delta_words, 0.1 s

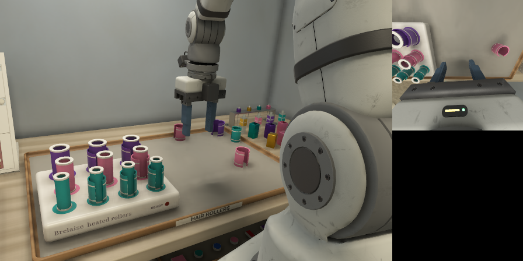R 21 239 656, 0 100 -1, 82 0 58, 55. Camera 376, 2 35 94, 100 -7 0

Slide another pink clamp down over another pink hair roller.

R right 45 down 17 away 29 tipaway 1 cw 1
